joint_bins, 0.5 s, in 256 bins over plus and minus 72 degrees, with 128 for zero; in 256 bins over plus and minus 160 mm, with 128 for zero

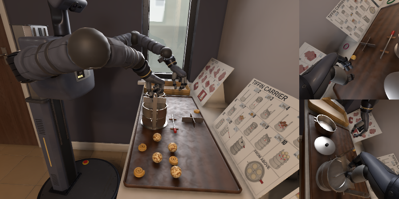R joints 106 24 -105 115 66 -54 46, 477 30 146, 13 -10 -99, 60 80 0, 0, tips 15 38 124, 16 57 125, 7 45 63, -10 43 56, -22 42 51. L joints 115 56 -123 102 85 -41 27, 589 257 137, 0 0 -100, -93 38 0, 15, tips 15 -32 125, 24 -62 126, 6 -62 125, -10 -40 66, -21 -39 60. Torso joints 629. Base. Camera 574 -708 454, -15 91 -39, 98 18 3

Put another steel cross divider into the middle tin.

124 128 127 130 118 128 135 0 128 128 128 128 128 128 128 128 128 128 128 128 128 128 128 128 128 128 128 128 128 128 41 128 128 128 128 128 128 128 128 128 128 128 128 128 128 128 128 128 128 128
